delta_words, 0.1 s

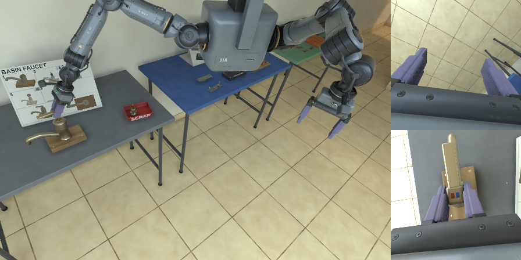R -568 805 833, -40 85 -34, -64 0 77, 28. L 448 499 548, -8 100 -2, -85 -6 52, 94. Base. Camera 993, 8 71 70, 99 -11 0

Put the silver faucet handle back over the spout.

R down 3 tipaway 0 close 27 L right 0 B500500500
